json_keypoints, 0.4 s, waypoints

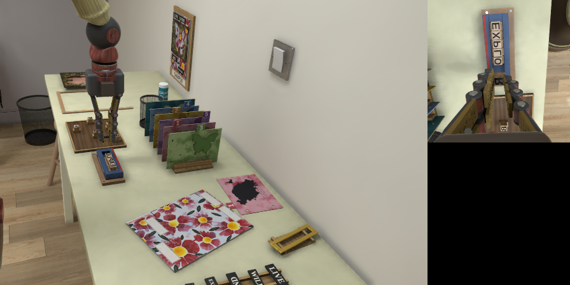R 462 180 93, 0 0 -100, -100 0 0, 15. Camera 297 -796 596, 41 79 -46, 91 -40 11
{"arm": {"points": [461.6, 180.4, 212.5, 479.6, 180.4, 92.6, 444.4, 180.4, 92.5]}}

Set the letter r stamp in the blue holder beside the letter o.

{"arm": {"points": [460.8, 177.1, 200.9, 476.3, 177.2, 81.0, 445.8, 176.6, 80.9]}}
